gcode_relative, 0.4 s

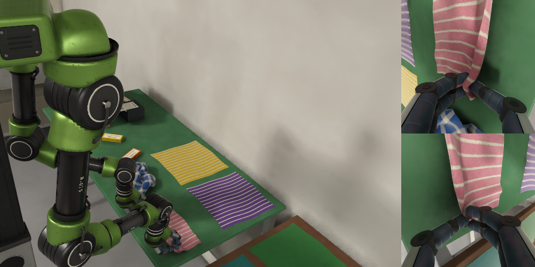R 380 -149 32, 58 0 -82, 82 1 58, 0, tips 0 -7 143, 12 6 145, -12 5 145. L 379 73 32, 58 0 -82, -82 -1 -58, 0, tips 0 9 144, 12 -5 145, -12 -6 145. Base. Camera -150 -887 1071, 54 66 -52, 80 -59 9

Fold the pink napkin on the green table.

T1 G91 G1 X-2.1 Y0.0 Z1.7 A0.1 B1.7 C0.0 S33.4
T1 M100 (thumb) 0.0 -8.4 0.5
T1 M100 (index) 0.0 7.6 0.7
T1 M100 (middle) 0.0 6.4 0.4
T2 G91 G1 X-2.1 Y0.6 Z2.1 A0.2 B1.6 C0.0 S33.4
T2 M100 (thumb) 0.0 8.0 0.6
T2 M100 (index) 0.0 -7.2 -0.1
T2 M100 (middle) 0.0 -6.6 -0.2
